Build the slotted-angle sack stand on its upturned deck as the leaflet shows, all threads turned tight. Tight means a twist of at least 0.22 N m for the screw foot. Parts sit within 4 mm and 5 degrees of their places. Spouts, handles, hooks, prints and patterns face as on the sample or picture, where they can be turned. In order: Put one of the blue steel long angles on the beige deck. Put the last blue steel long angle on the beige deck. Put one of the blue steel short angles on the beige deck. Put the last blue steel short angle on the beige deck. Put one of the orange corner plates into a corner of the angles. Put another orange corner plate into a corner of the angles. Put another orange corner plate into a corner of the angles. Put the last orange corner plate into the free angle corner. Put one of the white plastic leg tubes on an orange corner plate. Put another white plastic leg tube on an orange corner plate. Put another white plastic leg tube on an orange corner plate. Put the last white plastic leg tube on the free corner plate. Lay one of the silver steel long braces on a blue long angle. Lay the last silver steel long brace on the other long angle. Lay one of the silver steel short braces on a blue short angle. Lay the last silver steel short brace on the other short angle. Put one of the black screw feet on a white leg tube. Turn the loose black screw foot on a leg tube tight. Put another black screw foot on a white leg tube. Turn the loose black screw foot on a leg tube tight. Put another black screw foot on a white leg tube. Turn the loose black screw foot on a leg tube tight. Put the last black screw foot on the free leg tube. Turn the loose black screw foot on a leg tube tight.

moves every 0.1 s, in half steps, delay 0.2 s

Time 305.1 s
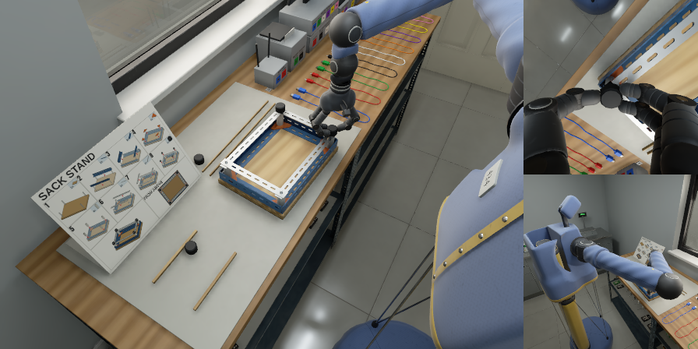C550 R555721479500600501400500495027t500474658i515522660m485523660e649612522

R500498496500588500500t500501499i500499499m500499499
R500496496500576502500t500499500i500501500m500501500
R500496496500544500500t500498500i500503500m500502500
R502498498500514500500t500497500i500504500m500503500e502480502
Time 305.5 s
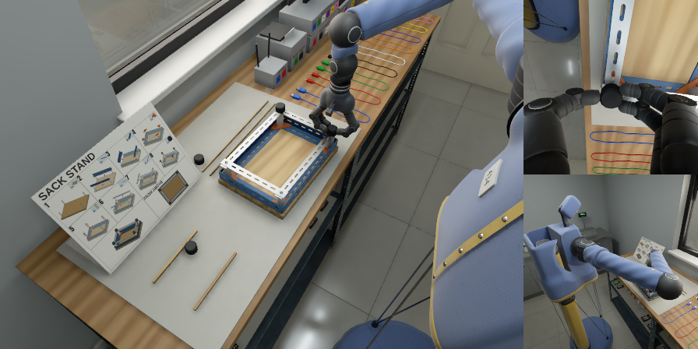C550 R555721479500600500419500559028t500473658i515523660m485523660e649613522

Rm500503500
Rt500499500i500502500m500503500
R502496496
Rt500501500i500501500
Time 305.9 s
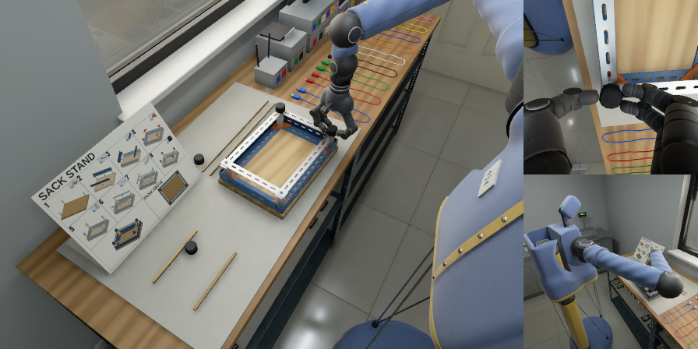C550 R555721479500600500427500569034t500470658i515526660m485526661e649611522

R502496498500492500500
R500496498500464500500
R500498498500436500500
R500498498500418500500
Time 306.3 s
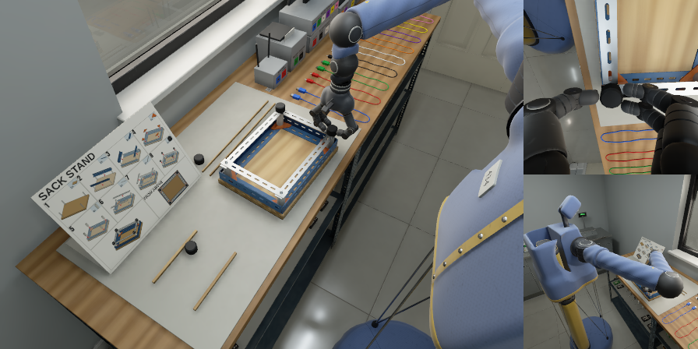C550 R555721479500600500426500567034t500471658i515527660m485528661e649610522

R502496498500410500500
R502496498502408500500
R502498498502408500500
R500498498500408498500
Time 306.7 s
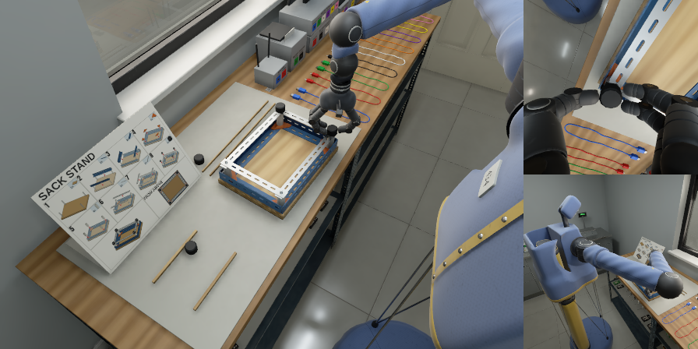C550 R555721479500600500400500507034t500471658i515527660m485528661e649611522

R500496498500408498500
R500496498500408500500e506492500
R500496498500408500500
R500496498500408500500
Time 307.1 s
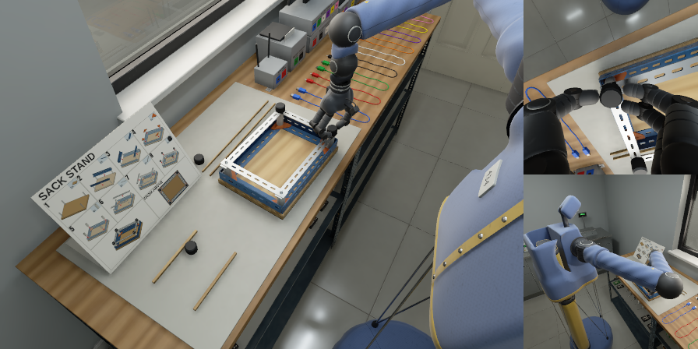C550 R555721479500600500420500440034t500471658i515527660m485528661e649611522

R502498498500408500500
R500498498502406500500
R498496498502404500500
R500498496500404500500
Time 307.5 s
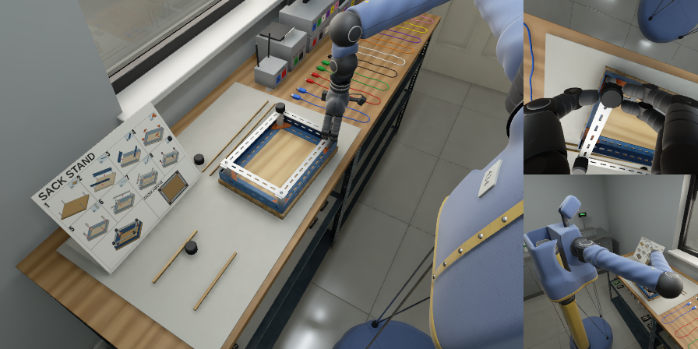C550 R555721479500600500477500403034t500471658i515527660m485528661e649611522

R500498496500404500500e504494500
R500496498502404500500
R498496496502404500500
R500498496500404498500
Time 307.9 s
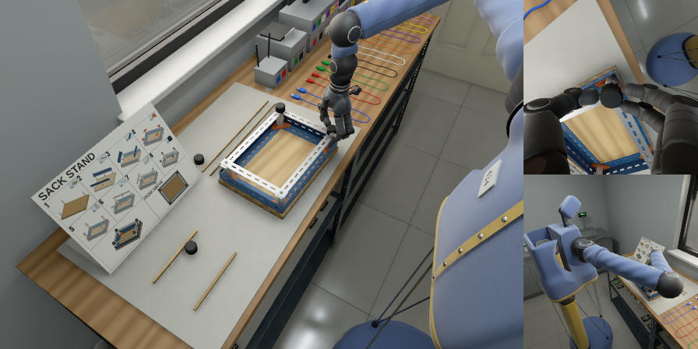C550 R554721479500600500548500413034t500471658i515527660m485528661e649610522

R500496496500404498500
R500496496500404500500
R500496496500404500500
R502498496500404500500e506494500
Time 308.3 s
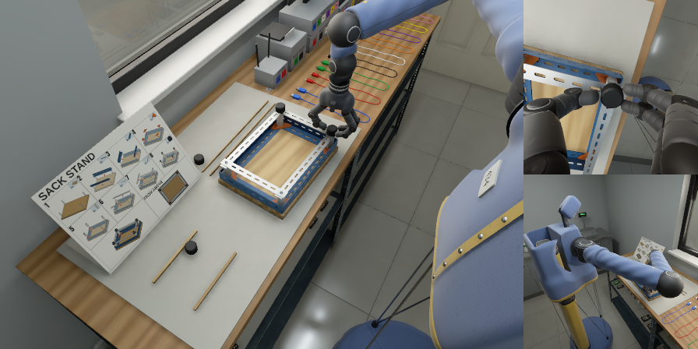C550 R554721479500600500594500467034t500471658i515527660m485528661e648611522

R502498496500404500500
R500496496500404500500
R502496496500404500500
R502496496500404500500
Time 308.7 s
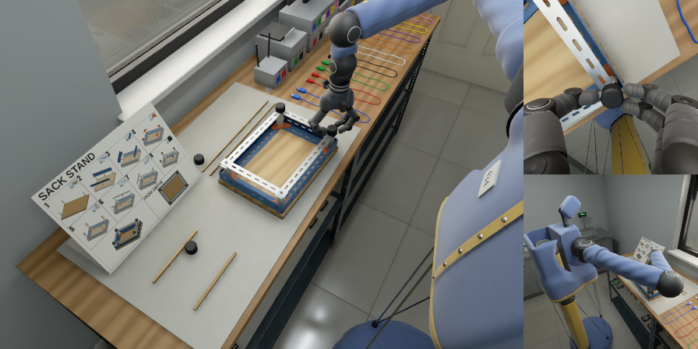C550 R554721479500600500595500530034t500471658i515527660m485528661e648610522

R502498496502404500500
R502498496502404500500
R502496496500406500500t500505500i500495500m500494499e508492500
R502496496500410500500
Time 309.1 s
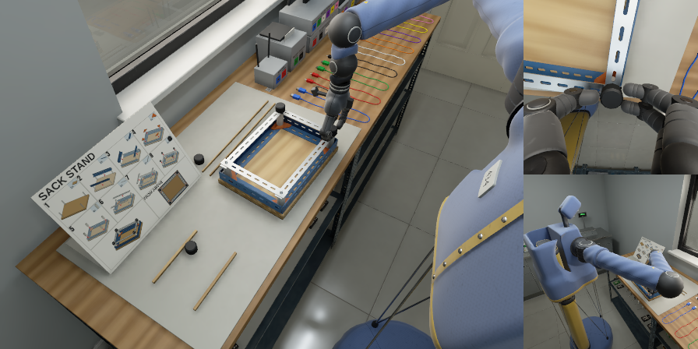C550 R554722479500600501542499591034t500471658i515527660m485528661e648611522

R500496498500424500500i500495500
R502498498500456498500t500498500i500499500m500501500
Rt500506496i500495497m500494497
R500498498500498500500t500514493i500489495m500488495
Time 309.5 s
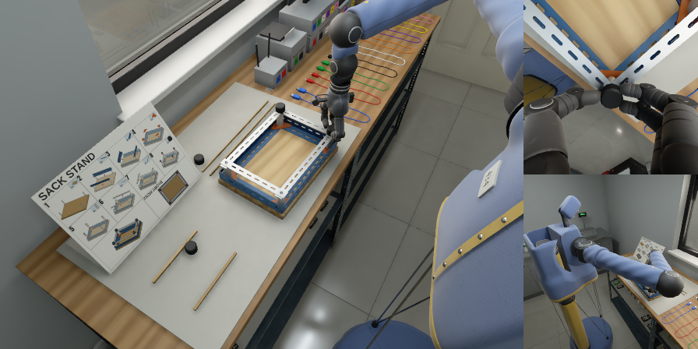C550 R555721479500600500483500599028t500473659i515523660m485524660e648610522

Rt500515493i500489495m500488495
Rt500514494i500490496
R502496496500508500500
R500496496500536500500m500488495
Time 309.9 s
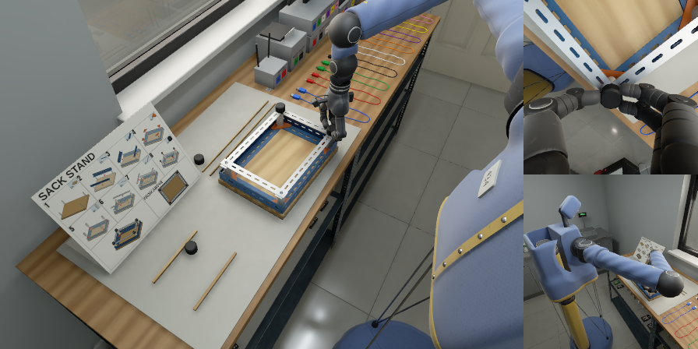C550 R555721479500600501480499598026t500474658i515522659m485523660e648610523

R500496498500564500500i500489495
R500496498500582502500t500514493m500487494
R500496498498590502500t500517491i500486493m500485493
R500496498498594500500t500518490i500485492m500483492
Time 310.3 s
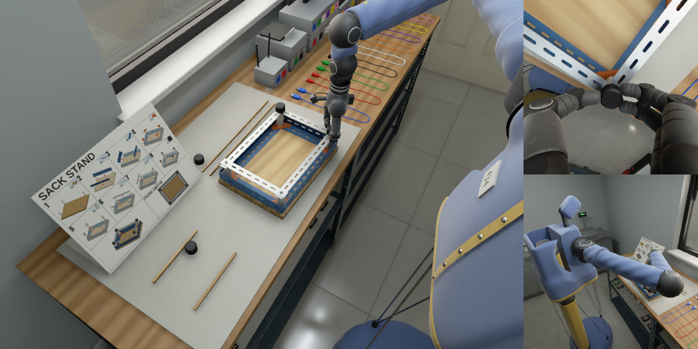C550 R554721479500600501506499600026t500475658i515522660m485524660e648610523

R500498498500594500500
R500496496500594502500e506498498
R500496496500594502500
R500496496498594502500
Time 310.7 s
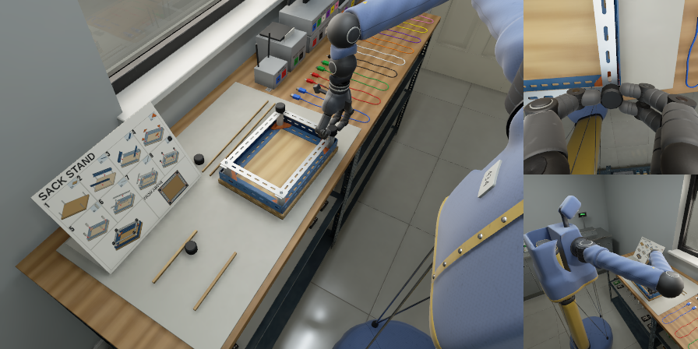C550 R554721479501600501575499566026t500475658i515522660m485524660e647611523

R500496496500594502500
R500496496500594502500
R500496496500594502500
R500496496500594504500e512492499
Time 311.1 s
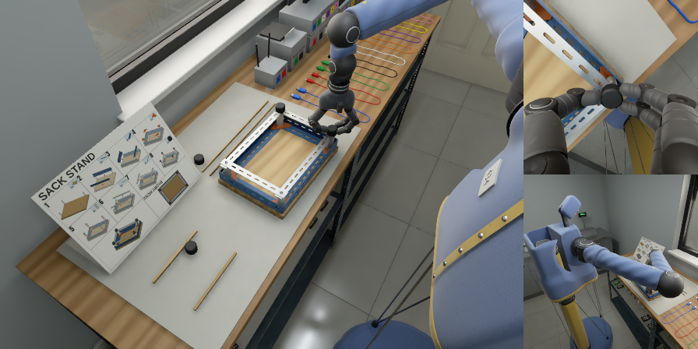C550 R554721479501600501600499501026t500475658i515522660m485524660e647611523

R500496496502594504500
R500496496502594502500
R500496498500594502500
R498496498500594502500
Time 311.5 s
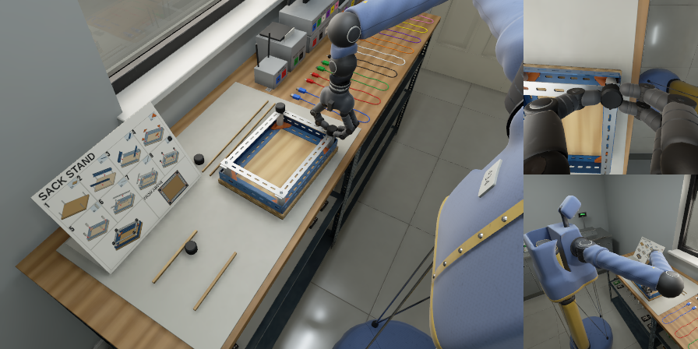C550 R555721479501600500576500435026t500475658i515522660m485524660e648610523

R498496496502592502500
R498496498502588502500
R498496498502582502500
R498496498502564500500
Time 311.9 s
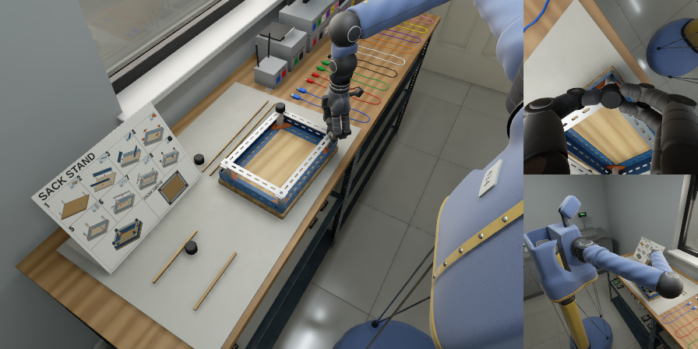C550 R555722479500600499516499401026t500475658i515522660m485524660e649611522

R498496498502548500500
R498496498502540500500
R498496498502540500500
R498496498502540500500e502490502
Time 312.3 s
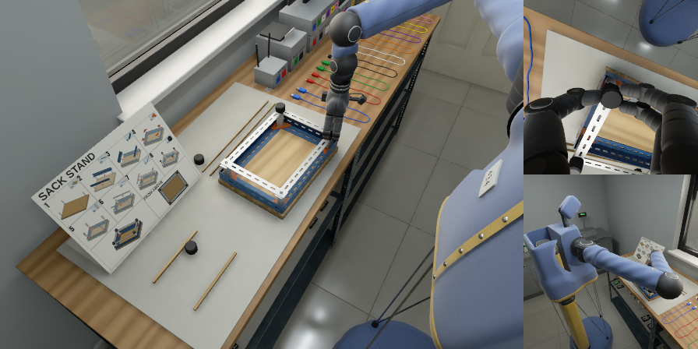C550 R555722479500600499471499404026t500475658i515522660m485524660e649611522

R498496498504538500500
R498496498504540500500
R498496498502540500500
R498496498502540500500
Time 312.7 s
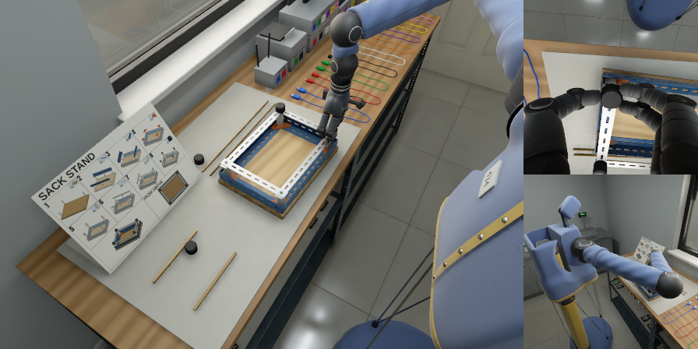C550 R555722479500600500444500417026t500475658i515522660m485524660e649610522

R498496500502540500500
R498496500502538500500
R498496498502538498500
R498496500500540498500
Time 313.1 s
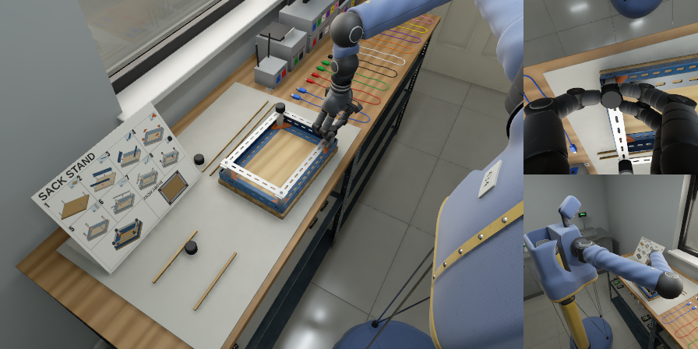C550 R555722479499600500424499435026t500475658i515522660m485524660e650610522

R498496500500540500500
R500496500502540500500
R500496500502538498500
R500496500502538498500
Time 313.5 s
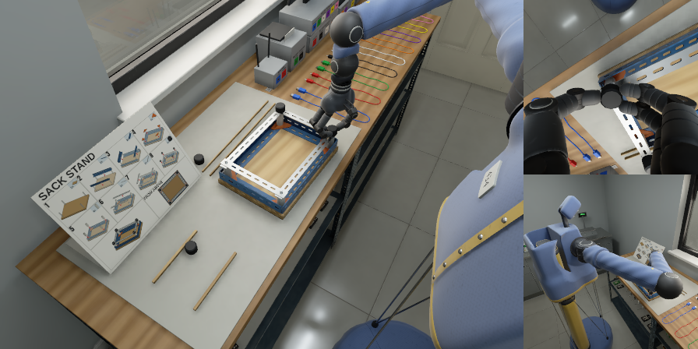C550 R555722479499600500407499464026t500475658i515522660m485524660e650611522

R500496500500540500500
R500496500500540500500
R500496500500540498500
R500496500500540498500
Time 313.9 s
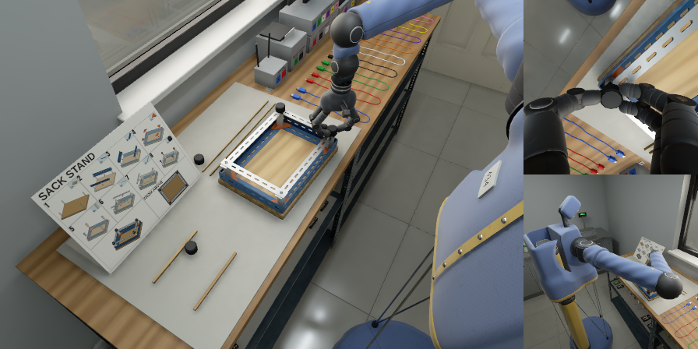C550 R555722479499600500400499492026t500475658i515522660m485524660e650611522

R500496500500540498500
R500496500502540498500e500494502
R500496500502540498500
R500498500500540500500
